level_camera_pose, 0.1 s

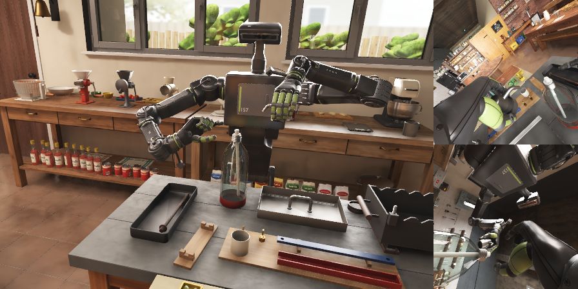R 9 275 968, 84 -25 -48, 33 -48 81, 39, tips 15 9 124, 15 84 126, 6 43 74, -10 41 66, -21 39 59. L 210 208 920, -15 95 -28, 44 31 84, 35, tips 16 -19 125, 22 -69 126, 4 -68 125, -13 -62 122, -28 -63 109. Base. Camera 540, 1 32 95, 100 -4 0
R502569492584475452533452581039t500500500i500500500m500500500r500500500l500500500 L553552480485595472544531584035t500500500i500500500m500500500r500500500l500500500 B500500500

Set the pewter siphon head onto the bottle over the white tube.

R501569492582478447525430567040 L553552480485595472544531584020t504462487i498526491m501513495
